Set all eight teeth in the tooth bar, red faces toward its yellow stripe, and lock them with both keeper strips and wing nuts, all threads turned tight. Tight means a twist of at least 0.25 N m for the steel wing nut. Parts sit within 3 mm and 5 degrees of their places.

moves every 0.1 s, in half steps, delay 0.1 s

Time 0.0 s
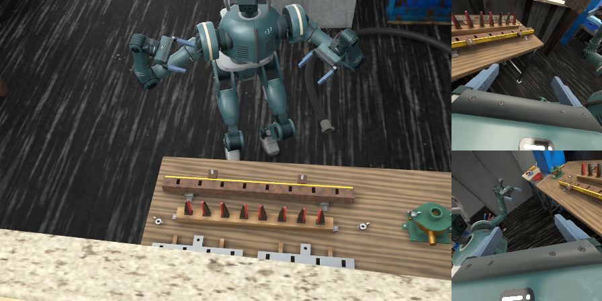C551 R439808618594527480471533410110e380864654 L560831609423542452443489582110e620869673

hold
R500496500 L500496500
R500486500e500486500 L500486500e500486500
R500472500e502472499 L500472500e500470500
R500458500e500460500 L500458500e500460500
R500448500e496448501 L500448500e501452496
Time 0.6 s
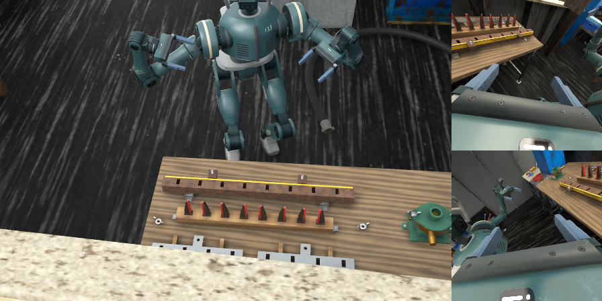C551 R439803618594527480471533410110e380860654 L560826609423542452443489582110e620866673

R500450500e496448501 L500450500e501452496
R500458500e498458501 L500458500e499458498
R500462500e500462500 L500462500e500462500
R500464500e500464500 L500464500e501464502
R500462500e500464500 L500464500e500464500
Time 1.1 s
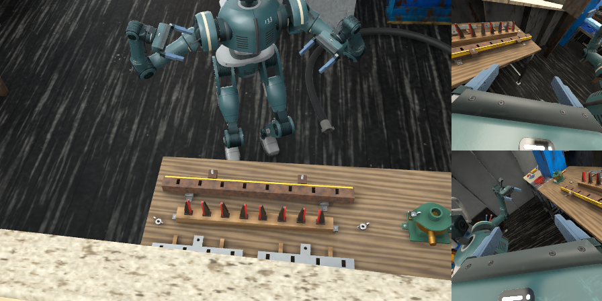C551 R439791618594527480471533410110e379848654 L560814609423542452443489582110e620854672

R500464500e502466499 L500464500e500464500
R500464500e500464500 L500462500e500462500
R500464500e500464500 L500464500e501464502
R500464500e500464500 L500464500e500464500
R500466500e502466499 L500466500e498466501
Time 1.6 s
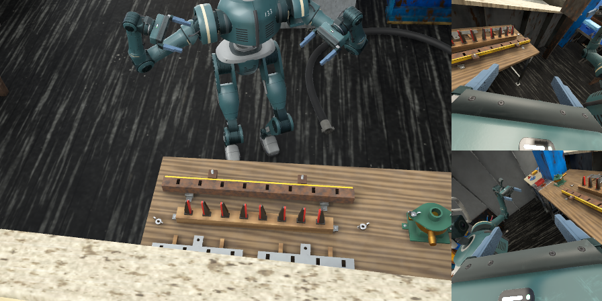C551 R439781618594527480471533410110e379837654 L560804609423542452443489582110e620844672

R500468500e504470499 L500468500e499466504
R500480500e506480498 L500480500e501476508
R500492500 L500492500
hold
hold
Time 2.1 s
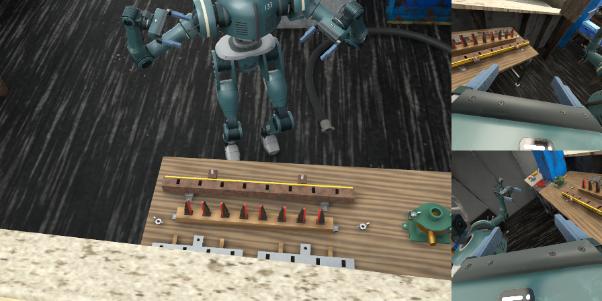C551 R439775618594527480471533410110e380831654 L560798609423542452443489582110e620837673

hold
hold
B501500499
B506498496
B515496491
B527493484
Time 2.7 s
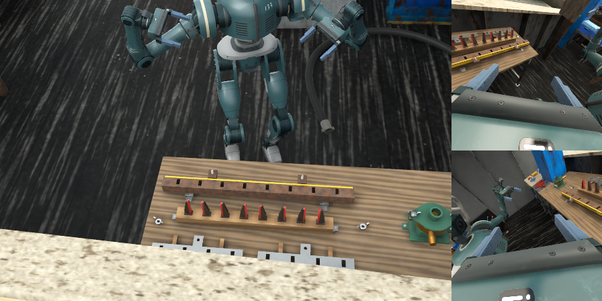C551 R438775617594527479471533410110e380831654 L560798608423542453444489582110e620837672

B537490477
B545487472
B552485468
B557484465
B561482462
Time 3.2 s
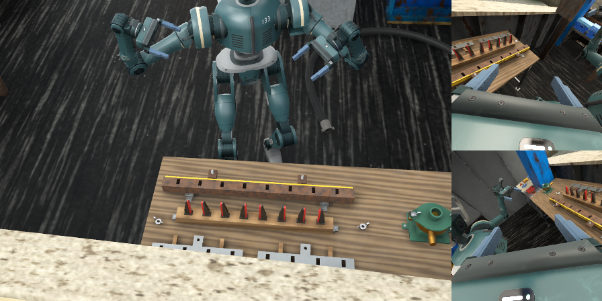C551 R427775599591527470462533414110e374831643 L547798578418542461452489587110e615837640

B564481460
B565481460
B563482461
B559483463
B553484467
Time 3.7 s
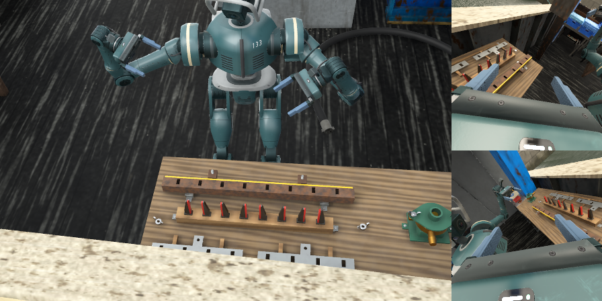C551 R408775575586527456449533420110e362831627 L523798536413543473466489593110e600837588

B547486470
B540489475
B531492480
B521494487
B511497493
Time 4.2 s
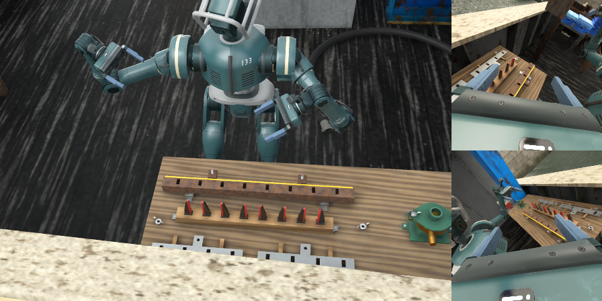C551 R394775562581527448442533426110e352831617 L505798512411543482475489596110e584837553

hold
hold
hold
hold
hold
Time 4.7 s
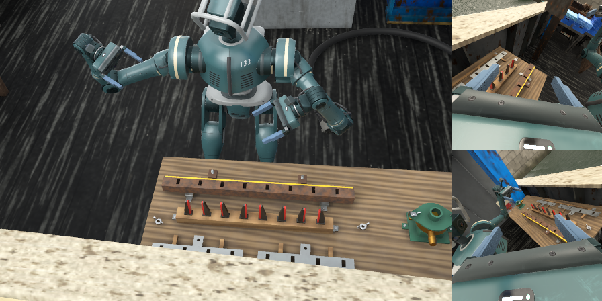C551 R393775562581527448441533426110e351831616 L504798511411542482476489596110e583837549

hold
L499504498500500500486
L491528484499506496500
L479556467497512492469
L470580453496516489500
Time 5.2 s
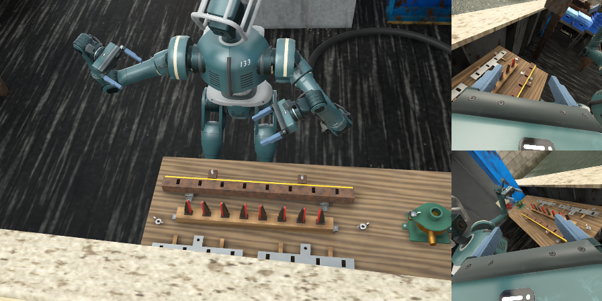C551 R393775561581527448441533426110e351831616 L502802508411544485478490597092e582837549

L467594446496518487465
L464600442495520485500
L464600442495520485467
L463600441495520485500
L465600440495518485484
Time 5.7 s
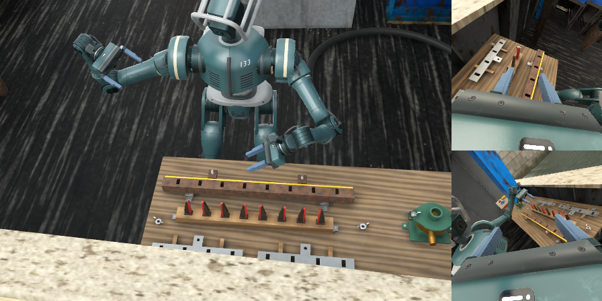C551 R393775561581527448441533426110e351831616 L493829493416555499496496600047e572842546

L466600442493518485500
L467598444494518487500
L473578452496516489500
L480558465497512491500
L489530480
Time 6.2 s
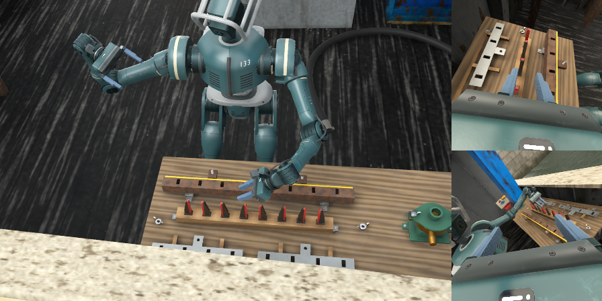C551 R393775561581527448441533426110e351831616 L485853479424564510512499599036e558841539

hold
hold
hold
L505520496e497512505
L513540494502496499500e501518508
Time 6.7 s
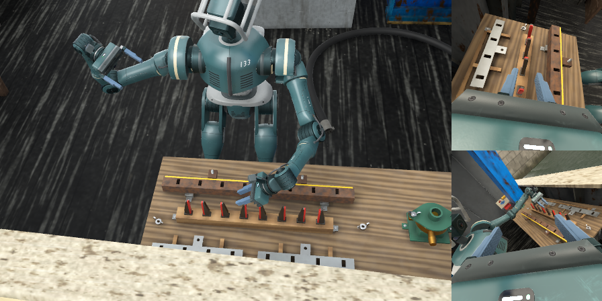C551 R393775561581527448441533426110e351831616 L484856478425565510513500599036e555840538

L511554494e501520510
L507556496e499520511
L503550497
L502540499
L500522500
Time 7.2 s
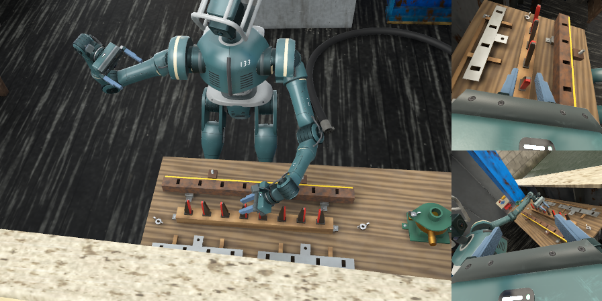C551 R393775561581527448441533426110e351831616 L486870477425566510512499599036e554845540

hold
hold
L498498501500500500464
hold
L500500500
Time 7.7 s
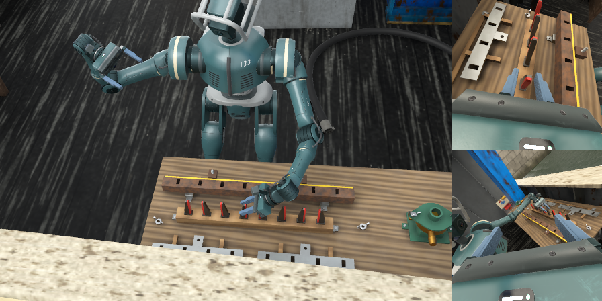C551 R393775561581527448441533426110e351831616 L486872477425566509512499599033e554846541

hold
hold
hold
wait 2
L500474500
L500448500
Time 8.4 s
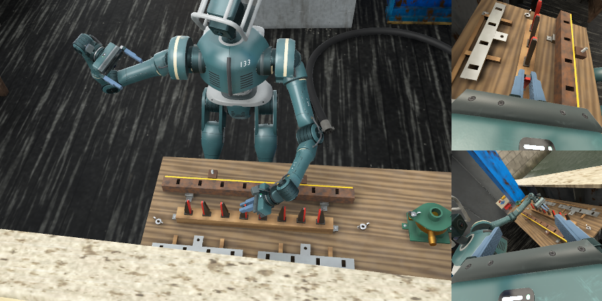C551 R393775561581527448441533426110e351831616 L486872477425566510512499599012e554846541

L500428500
L501426504500498500500
L504436518500486500500
L505452534500470500500
L507476546500452500500e563548549
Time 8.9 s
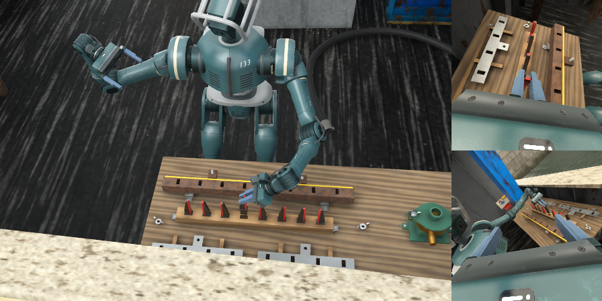C551 R393775561581527448441533426110e351831616 L486856478425566506507499600012e558842539

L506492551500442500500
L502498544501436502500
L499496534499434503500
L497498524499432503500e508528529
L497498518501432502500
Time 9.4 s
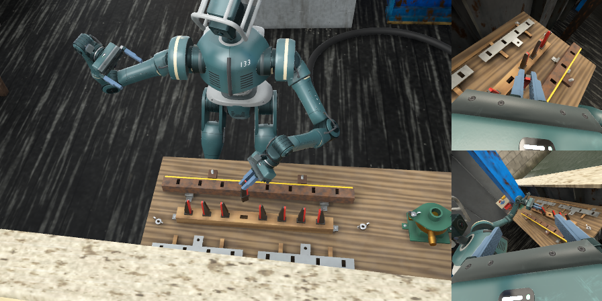C551 R393775561581527448441533426110e351831616 L487853489433567466455500589012e572852552

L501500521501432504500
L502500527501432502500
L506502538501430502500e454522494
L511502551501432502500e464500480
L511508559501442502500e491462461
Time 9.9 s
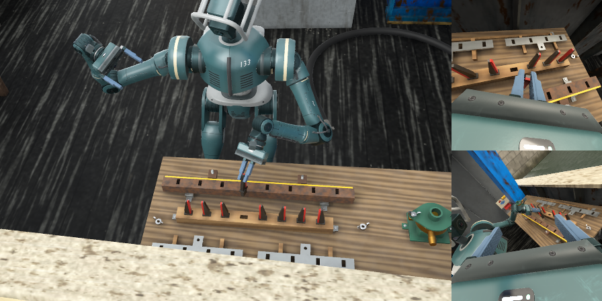C551 R393775561581527448441533426110e351831616 L487853497466566433411500546012e564859554

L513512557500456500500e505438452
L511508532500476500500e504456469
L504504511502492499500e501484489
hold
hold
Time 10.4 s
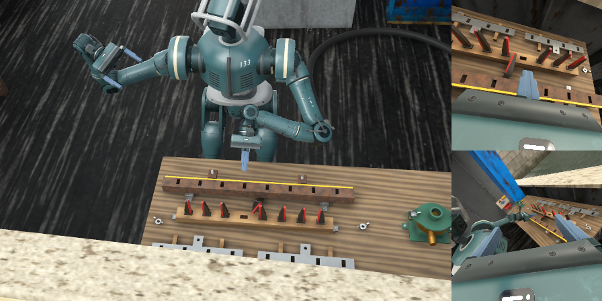C551 R393775561581527448441533426110e351831616 L490855508489565425401500514000e563850546

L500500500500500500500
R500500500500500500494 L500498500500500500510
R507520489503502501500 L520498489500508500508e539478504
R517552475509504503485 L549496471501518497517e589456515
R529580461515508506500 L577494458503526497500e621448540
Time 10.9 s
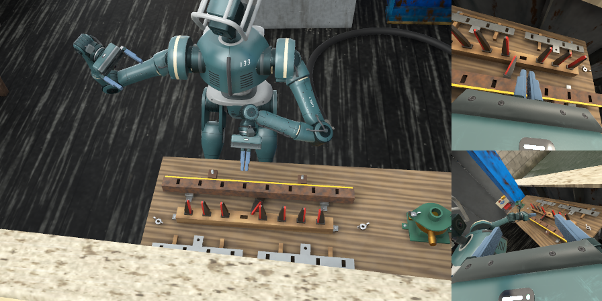C551 R393776561581527448441533426110e351832616 L490855508488566425401500515005e567848546

R537598452517510507475 L592490448504532499518e631442564
R541608446521512508500 L602488445504534499500
R542610444524514509467 L602488445503536497521
R542606442527516512500 L600488446503536497500
R543606439532518513474 L602488445504536499500
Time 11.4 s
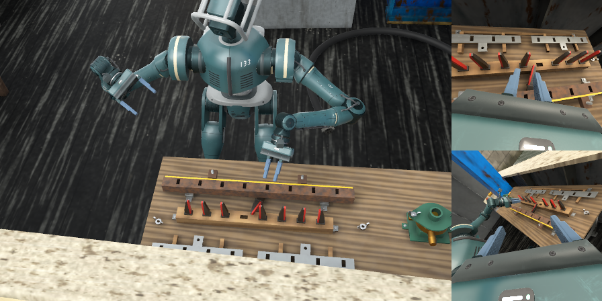C551 R402800549574540446433540437094e356843617 L513852495471568433408501540028e598833562

R543600439534520512500 L598488446502534499500
R542596442536520513500e483454474 L594488448502532499500
R539596441539522515488e507496426 L584490455502530499500
R542596437541524516500e530528393 L568492465501526497500
R548596434544526517488e544528378 L545496477501518497500
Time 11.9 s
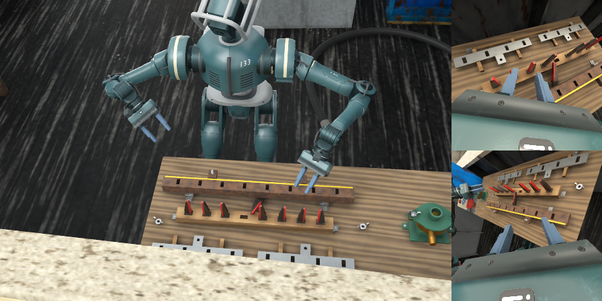C551 R415831532557566452418547467055e354838612 L543849479451570448427500568035e606824572

R549594433546528518500e556520376 L520498489
R550592435551530519500e569516378
R550590435553530520500
R553588436554530522500
R551588439554530522500e584478398
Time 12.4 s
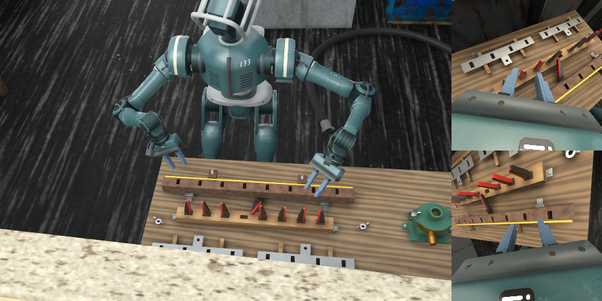C551 R429856515534591477408537509043e371844579 L549848476448571452432500573035e606824570

R546578447546528518500e571462415
R532560458537522515500e563466437
R518536473524514509500
R506514487509508503500
R499502498
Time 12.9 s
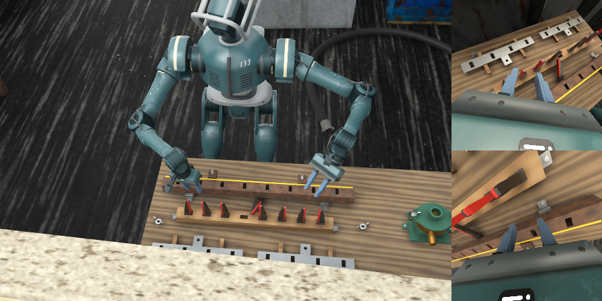C551 R440875502517598508409513539043e390837559 L549848476448571452432500573035e606824570

hold
R500500500
B500501500
B500504500
B500509500
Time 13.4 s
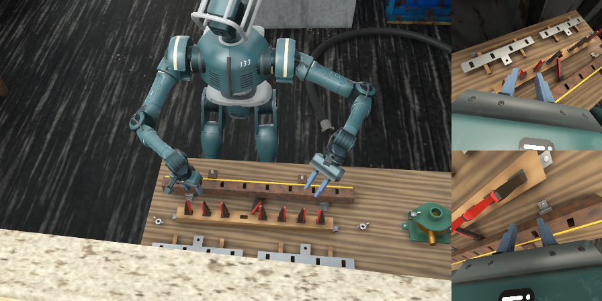C551 R440875502517598508409512541043e390838559 L549848476448571452432500573035e606824570

B500514500
B500518499
B500522499
B500526499
B501529500
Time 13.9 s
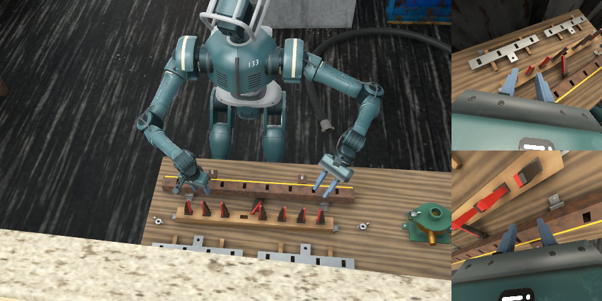C551 R449875501517598508410513541043e398838558 L558848475448571452432500574035e613824569

B501532499
B500534499
B500536499
B500537499
B501537499
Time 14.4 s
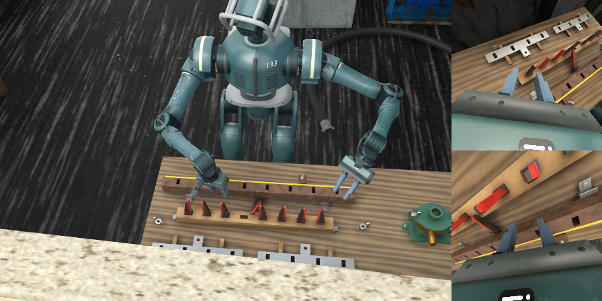C551 R464875499517598508410513541043e415838556 L573848472448571452432500574035e631824566

B501537499
B500537499
B500535499
B500533499
B500530499
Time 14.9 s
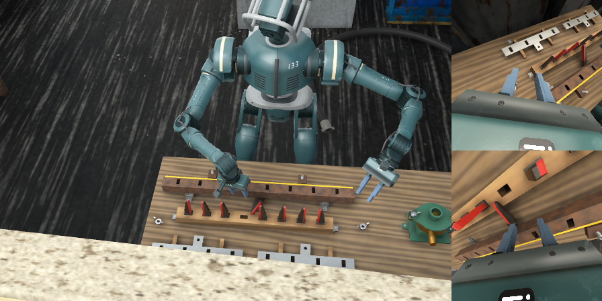C551 R486875496517598508410512541043e435838553 L595848469448571452433500574035e650824563

B500527500
B501525500
B501521499
B500516499
L498500501 B500511500
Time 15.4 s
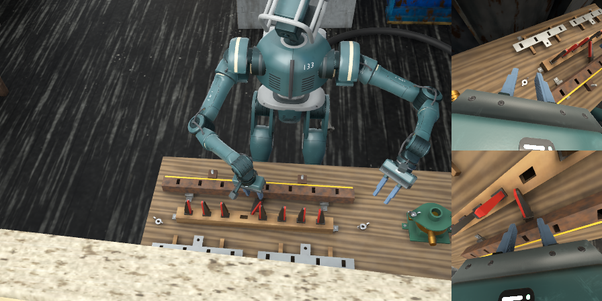C551 R499875494517598508410512542043e449838551 L608848466447571453433500574035e664824560

B500507500
hold
hold
hold
hold
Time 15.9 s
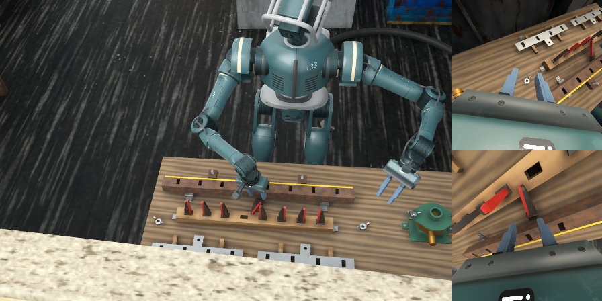C551 R501875493517598508410512542043e452838551 L610848466447571452433500574035e668824560

hold
R498520501498500501500
R498542501497498499500
R497554499497498499500
R497552499
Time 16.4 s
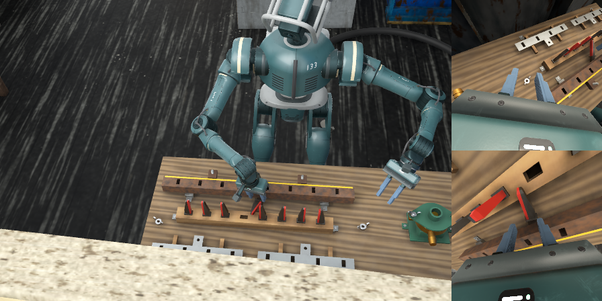C551 R501879493517598507410513541043e452839552 L610848466448571452433500574035e668824560

R497546499498500501500
R499538498
R499532498
R499526498
R499516498
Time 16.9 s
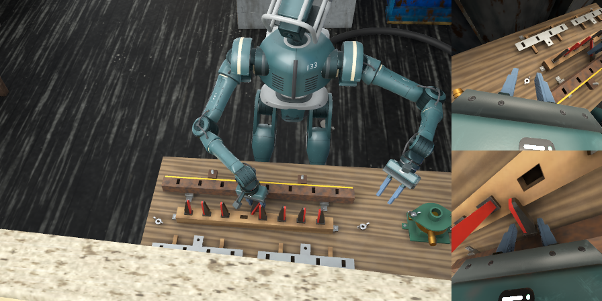C551 R500892493517598506409513540043e452844554 L610848466448571452433500574035e668824560

hold
hold
R501500502500500500460
R501500502500500500460
R500500500500500500460
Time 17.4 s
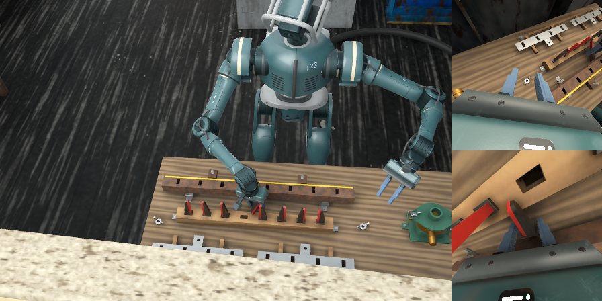C551 R500893493517598506409514540037e453844554 L610848466448571452433500574035e668824560

hold
hold
hold
hold
hold
R499494490491502499500
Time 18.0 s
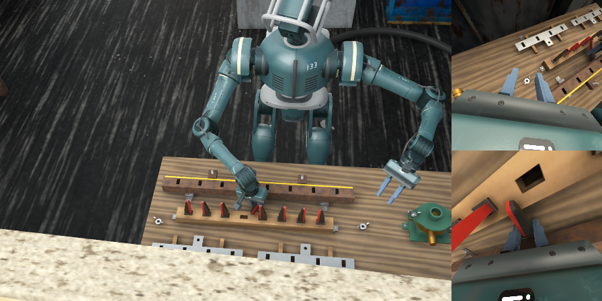C551 R500893493516598507409513540025e453844554 L610848466448571452433500574035e668824560

R494488483483502499500
R490484482475500502500
R491480486472500505500
R493472492466500505500
R496466493463496504500
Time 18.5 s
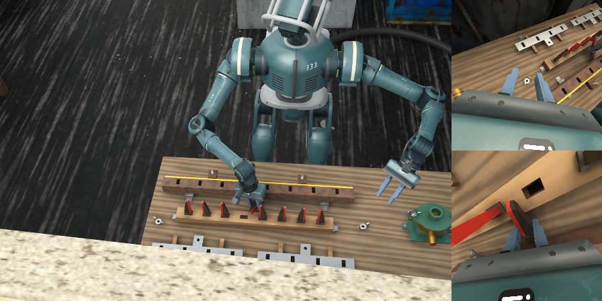C551 R499890489515598487409519537025e448844557 L610848466447571452433500574035e668824560

R497458492461482498500
R504452492460464494500
R507450496461452492500
R509448497465446490500
R511452503468442492500
